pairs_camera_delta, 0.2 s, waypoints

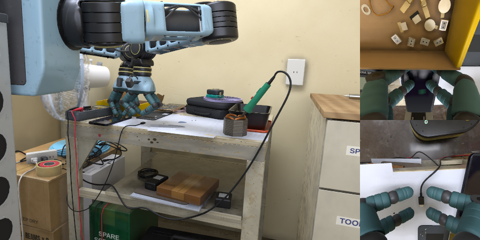R -129 -9 1019, -6 99 14, -93 -11 34, 17, tips 19 -16 109, 19 17 109, -19 17 109, -19 -17 109. L -210 -26 1140, -10 99 2, 93 10 -36, 24, tips 18 21 130, 19 -19 130, -19 -18 129, -19 18 129. Base. Camera 841, 3 -98 -19

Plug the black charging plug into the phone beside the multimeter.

R: position x=+1 y=+0 z=+1 rotation rx=+0.1 ry=+0.1 rz=-0.2 grip=-1 thumb thumb_x=+0 thumb_y=+0 thumb_z=+0 index index_x=+0 index_y=+0 index_z=+0 middle middle_x=+0 middle_y=+1 middle_z=+0 ring ring_x=+0 ring_y=+0 ring_z=+0 | L: position x=+0 y=+4 z=+1 rotation rx=-0.2 ry=+0.0 rz=+0.2 grip=+13 thumb thumb_x=+0 thumb_y=+8 thumb_z=+2 index index_x=+0 index_y=-5 index_z=+1 middle middle_x=+0 middle_y=-10 middle_z=+2 ring ring_x=+0 ring_y=+7 ring_z=+2 | base forward=+0 left=+0 turn_left=+0.0
